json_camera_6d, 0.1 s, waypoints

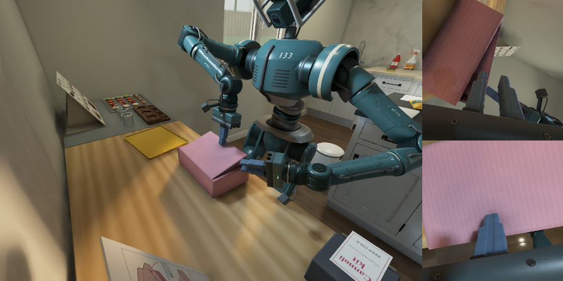R 43 4 726, -11 91 40, -57 -39 72, 0. L 109 82 621, -89 -9 45, -22 -78 -59, 18. Base. Camera 481, 1 -87 -49
{"right": {"position": [0.043, 0.004, 0.726], "rotation": [-0.813, 0.145, -0.564, -0.572, -0.388, 0.723], "gripper": 0.000}, "left": {"position": [0.109, 0.082, 0.621], "rotation": [-0.404, 0.624, -0.668, -0.225, -0.776, -0.589], "gripper": 0.018}, "base": [0.000, 0.000, 0.000]}

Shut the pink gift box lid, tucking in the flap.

{"right": {"position": [0.046, 0.030, 0.742], "rotation": [-0.812, 0.143, -0.565, -0.573, -0.377, 0.728], "gripper": 0.000}, "left": {"position": [0.109, 0.082, 0.620], "rotation": [-0.404, 0.631, -0.662, -0.238, -0.771, -0.591], "gripper": 0.018}, "base": [0.000, 0.000, 0.000]}
